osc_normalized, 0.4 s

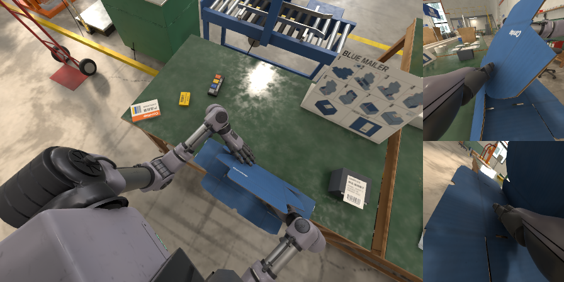R 396 -132 790, 5 14 -99, 25 96 15, 31, tips 56 104 74, 30 144 94, 5 157 98, -20 146 96, -44 122 85. L 395 126 871, -42 -29 -86, -42 90 -10, 28, tips 55 -104 74, 30 -141 100, 5 -153 102, -20 -145 97, -44 -122 85. Base. Camera 199 41 1597, 25 27 -93, 73 -68 0

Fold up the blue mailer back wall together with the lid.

[0.000, 0.000, 0.000, 0.000, 0.000, 0.000, 0.67, 0.000, 0.000, 0.000, 0.001, -0.003, 0.015, 0.000, -0.023, 0.015, 0.000, -0.010, 0.012, 0.000, 0.000, 0.000, -0.200, -0.049, -0.169, 0.090, 0.028, -0.004, 0.41, -0.007, 0.000, 0.000, 0.001, -0.008, -0.006, 0.000, 0.000, 0.000, 0.000, 0.000, 0.000, 0.000, 0.000, 0.000, 0.000, 0.000, 0.000]
